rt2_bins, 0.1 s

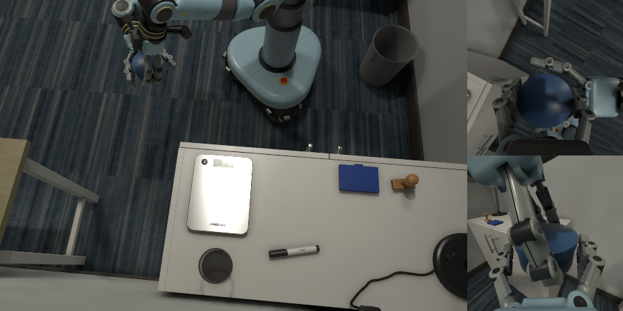R 690 119 122, 26 97 -4, 97 -26 1, 104. L 696 95 132, 34 -12 -93, -32 -95 0, 83. Camera 846 656 927, -21 -25 -95, -76 64 0

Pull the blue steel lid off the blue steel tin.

0 128 130 128 128 128 128 0 128 128 128 128 128 128 76
